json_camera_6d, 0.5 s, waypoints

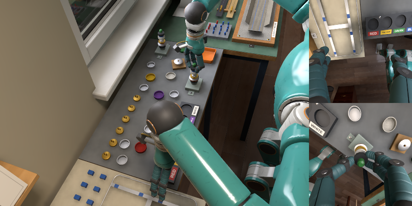R 158 -143 1039, 11 63 77, -39 -69 62, 19, tips 0 -20 145, 12 18 146, -12 16 146. L 45 179 705, 11 63 77, 50 -70 51, 126, tips 0 75 145, 12 -74 147, -12 -74 147. Base. Camera 834, -11 -63 -77
{"right": {"position": [0.158, -0.143, 1.039], "rotation": [-0.916, 0.363, -0.172, -0.388, -0.686, 0.616], "gripper": 0.019, "thumb": [0.000, -0.020, 0.145], "index": [0.012, 0.018, 0.146], "middle": [-0.012, 0.016, 0.146]}, "left": {"position": [0.045, 0.179, 0.705], "rotation": [-0.860, -0.329, 0.390, 0.500, -0.700, 0.510], "gripper": 0.126, "thumb": [0.000, 0.075, 0.145], "index": [0.012, -0.074, 0.147], "middle": [-0.012, -0.074, 0.147]}, "base": [0.000, 0.000, 0.000]}

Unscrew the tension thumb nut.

{"right": {"position": [0.159, -0.144, 1.039], "rotation": [-0.069, 0.774, -0.630, -0.993, 0.010, 0.121], "gripper": 0.004, "thumb": [0.000, -0.011, 0.142], "index": [0.012, 0.011, 0.144], "middle": [-0.012, 0.008, 0.143]}, "left": {"position": [0.045, 0.179, 0.705], "rotation": [-0.860, -0.329, 0.390, 0.500, -0.700, 0.510], "gripper": 0.126, "thumb": [0.000, 0.075, 0.145], "index": [0.012, -0.074, 0.147], "middle": [-0.012, -0.074, 0.147]}, "base": [0.000, 0.000, 0.000]}
